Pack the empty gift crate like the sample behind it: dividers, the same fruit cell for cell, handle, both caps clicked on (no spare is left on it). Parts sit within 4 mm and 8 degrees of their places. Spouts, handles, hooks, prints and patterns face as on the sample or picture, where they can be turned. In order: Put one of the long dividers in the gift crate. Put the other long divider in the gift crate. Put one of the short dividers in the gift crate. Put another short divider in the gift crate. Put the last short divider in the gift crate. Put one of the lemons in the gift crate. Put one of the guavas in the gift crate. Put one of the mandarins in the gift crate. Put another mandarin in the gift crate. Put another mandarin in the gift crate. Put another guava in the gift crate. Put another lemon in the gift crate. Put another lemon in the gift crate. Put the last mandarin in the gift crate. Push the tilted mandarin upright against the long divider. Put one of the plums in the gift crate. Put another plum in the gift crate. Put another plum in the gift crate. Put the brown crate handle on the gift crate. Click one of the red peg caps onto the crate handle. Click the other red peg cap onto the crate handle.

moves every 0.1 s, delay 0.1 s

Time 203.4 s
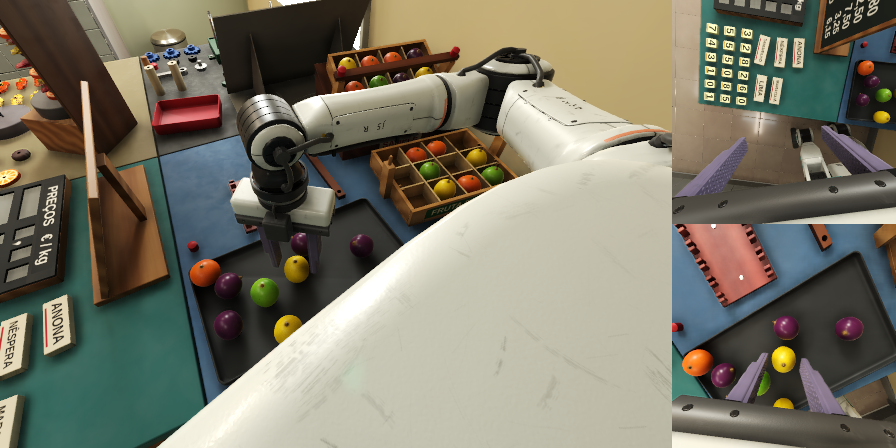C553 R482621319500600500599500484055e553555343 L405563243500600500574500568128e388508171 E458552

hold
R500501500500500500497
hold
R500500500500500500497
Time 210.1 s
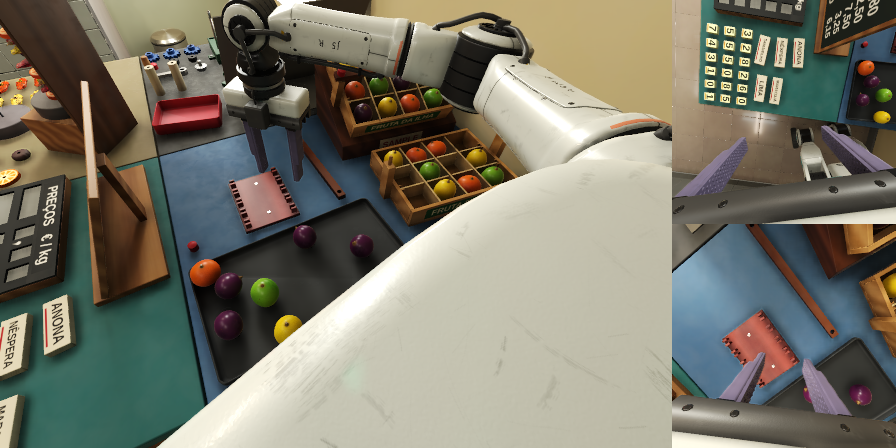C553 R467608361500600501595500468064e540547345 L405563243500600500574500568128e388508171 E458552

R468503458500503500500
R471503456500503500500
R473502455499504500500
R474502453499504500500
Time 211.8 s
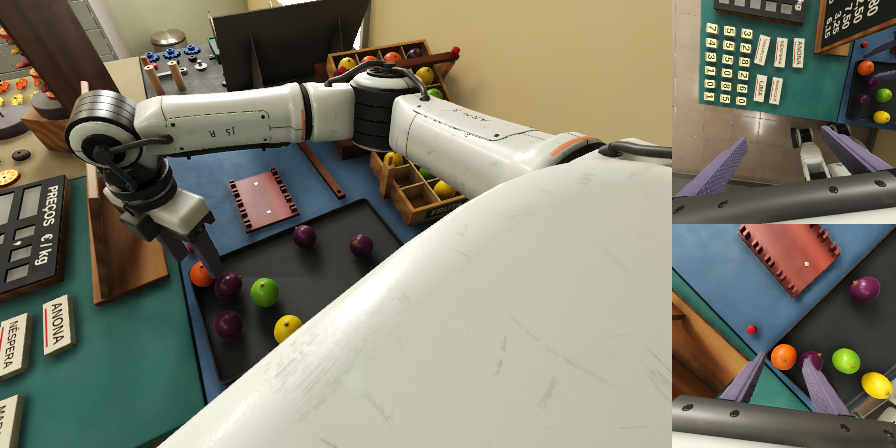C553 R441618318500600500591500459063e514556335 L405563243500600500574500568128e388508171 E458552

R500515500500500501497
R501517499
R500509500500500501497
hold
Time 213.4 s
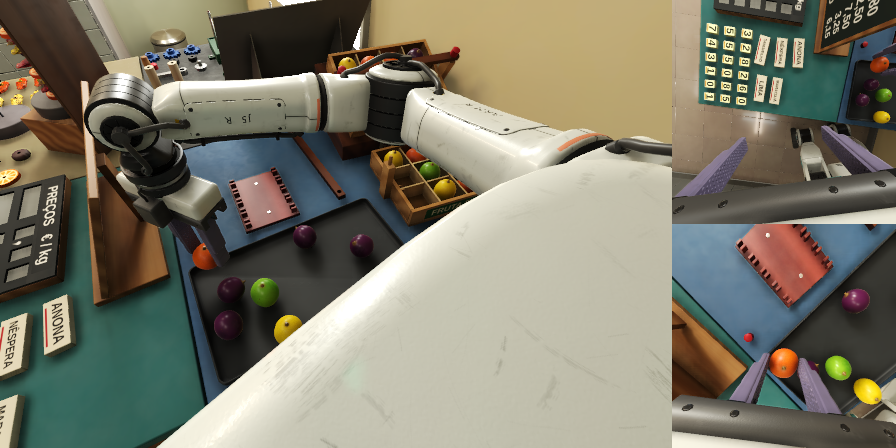C553 R448612324500600500591500459050e524552341 L405563243500600500574500568128e388508171 E458552

R535481532
R535484533
R536484533
R537484532
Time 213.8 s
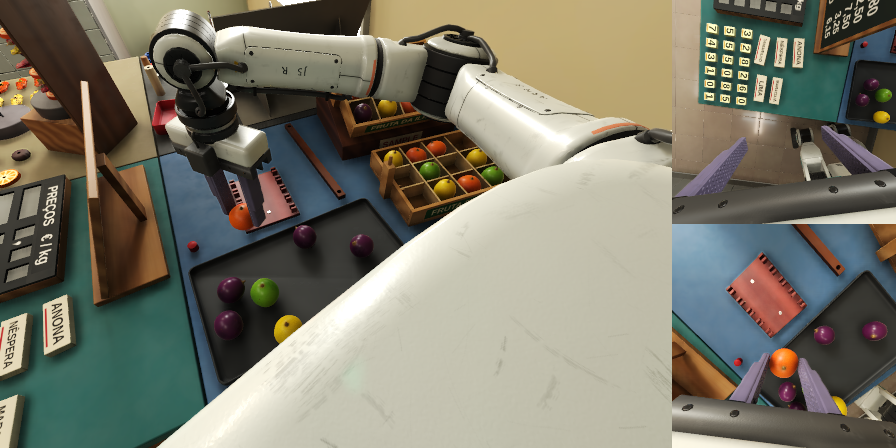C553 R463604339499600500591501459050e540548345 L405563243500600500574500568128e388508171 E458552

R538484530
R539484528
R540483527
R542484525
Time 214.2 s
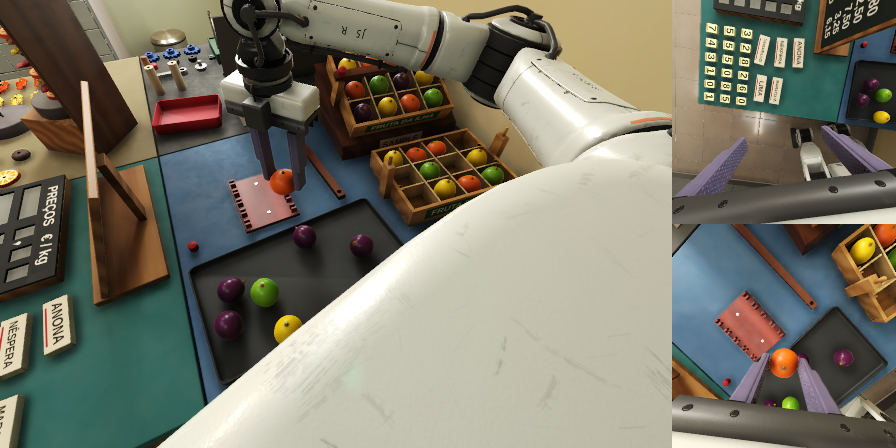C553 R481596353499600500591500459050e556544345 L405563243500600500574500568128e388508171 E458552

R543484523
R543484521
R544484520
R546484518
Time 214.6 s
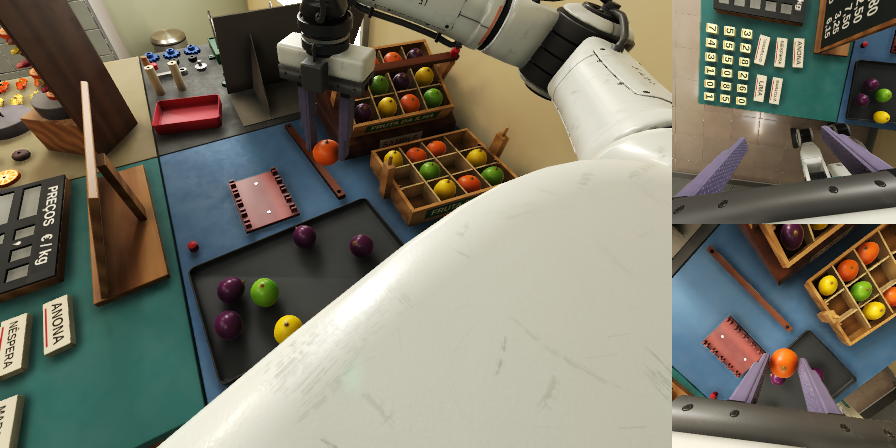C553 R500589363499600500591500459050e572540342 L405563243500600500574500568128e388508171 E458552

R546484516
R546487516
R546493516
R543508514500501500500
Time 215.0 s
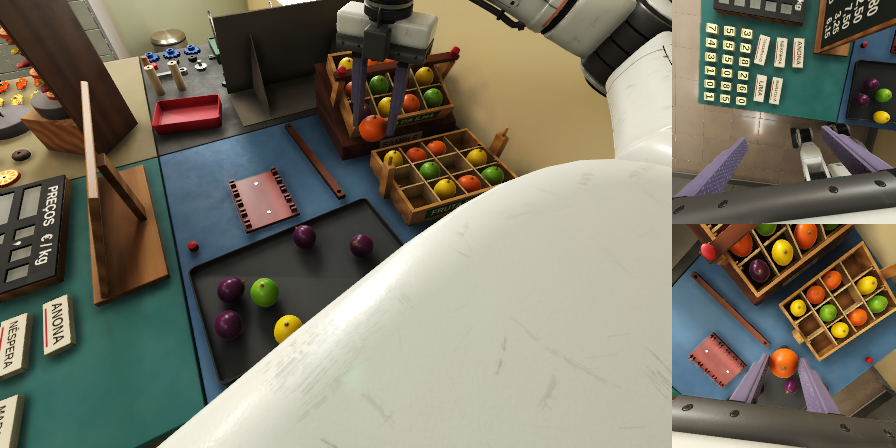C553 R520583371499600500591501459050e586538336 L405563243500600500574500568128e388508171 E458552

R538524512
R528538509
R517545506
R509545503
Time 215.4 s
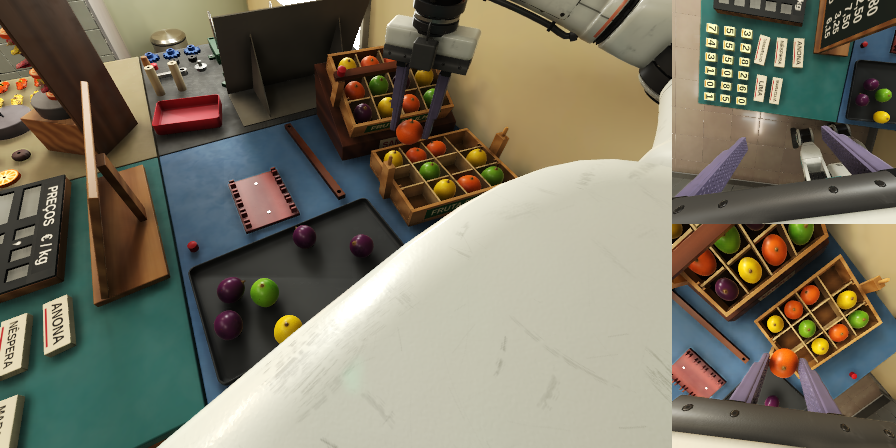C553 R535595376499600500591501458050e595538330 L405563243500600500574500568128e388508171 E458552

R505540501
R502529500
R500517500
R500507500
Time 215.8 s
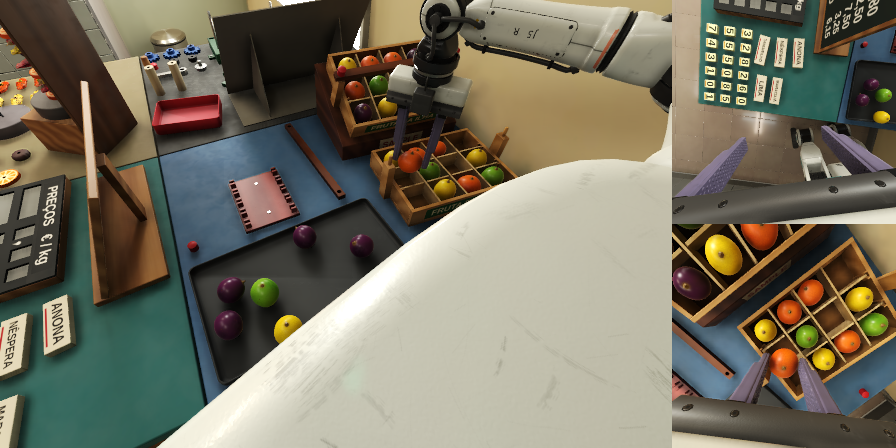C553 R537611376499600500591500458050e596539329 L405563243500600500574500568128e388508171 E458552

hold
R500500500
hold
hold
R499505500500500499500
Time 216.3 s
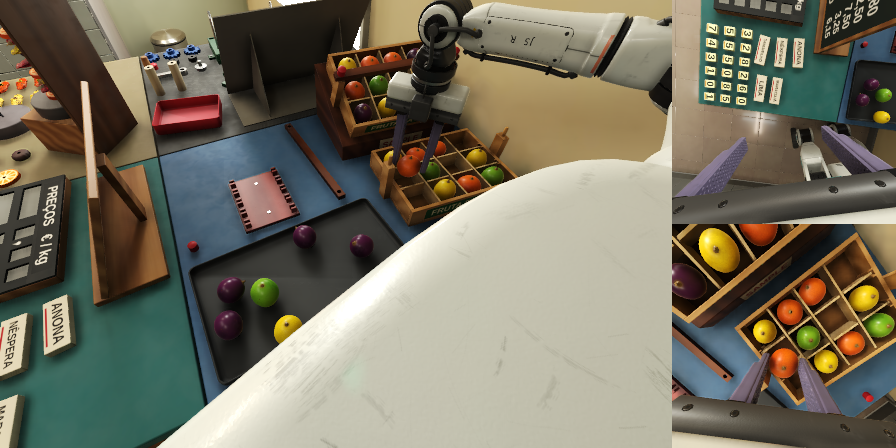C553 R537612376499600500591500458050e596539329 L405563243500600500574500568128e388508171 E458552

R499511501
R500513501
R500512500
R500507500
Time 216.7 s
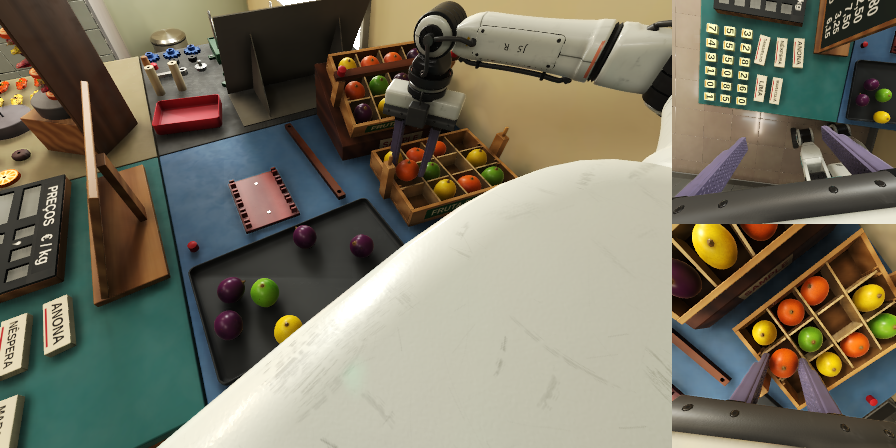C553 R537617376500600500591500458050e595541330 L405563243500600500574500568128e388508171 E458552

R500502500
hold
R500500500
R500500500500500500510
hold
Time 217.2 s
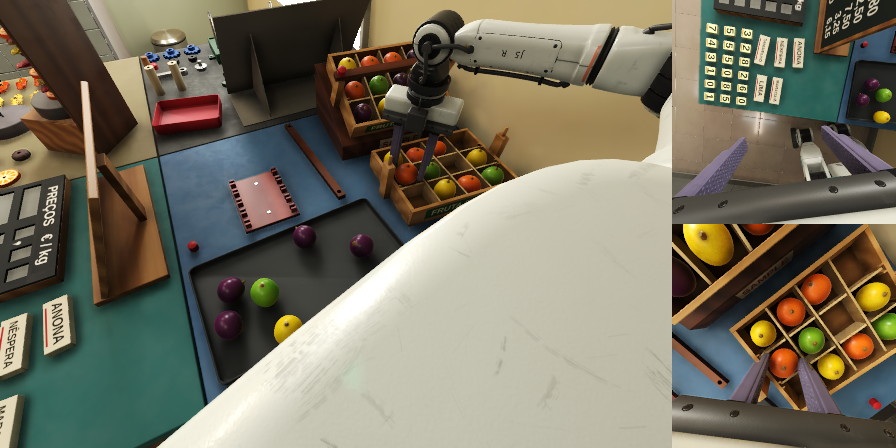C553 R537618376500600500591500458050e595541330 L405563243500600500574500568128e388508171 E458552

hold
hold
R500499500
R500495500
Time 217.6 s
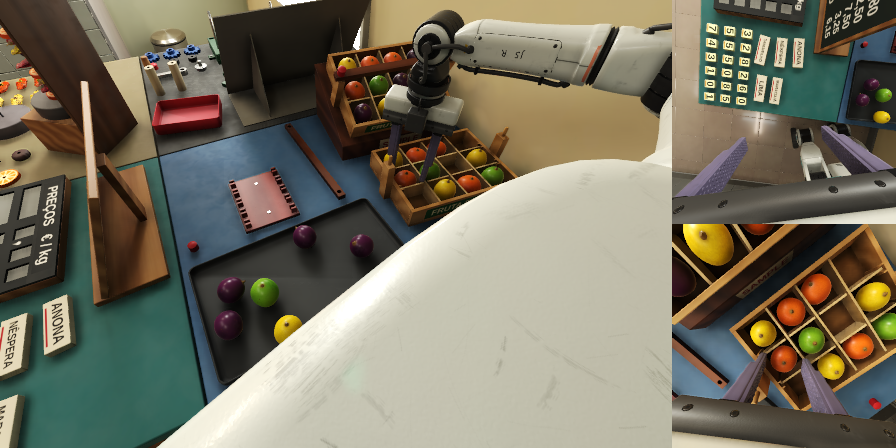C553 R537618376500600500591500458060e595541330 L405563243500600500574500568128e388508171 E458552

R501488501
R504479506
R508474513500501500500
R516481525500502500500
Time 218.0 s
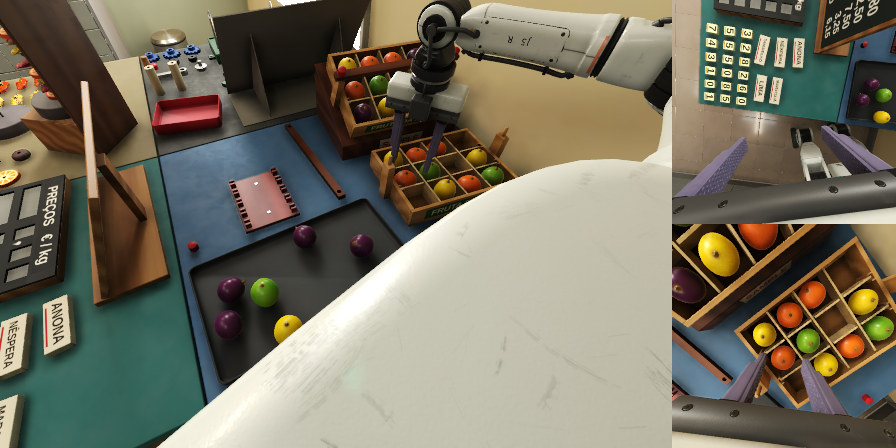C553 R539609379500600500591500458060e595540330 L405563243500600500574500568128e388508171 E458552

R524492535500502500500e495498505
R527499540500503500500
R526501540501503500500
R524505535
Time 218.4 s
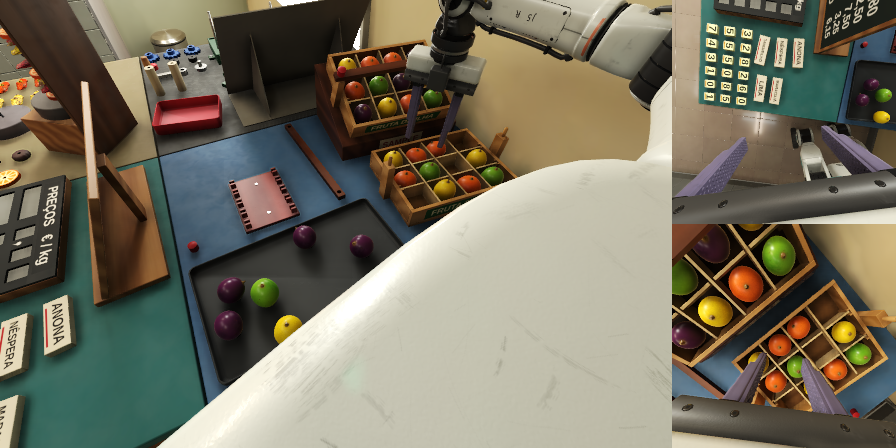C553 R550608396499600499589500454060e591540333 L405563243500600500574500568128e388508171 E458552

R520509529501501499500
R511511518
R504511507501501500500
R501507501
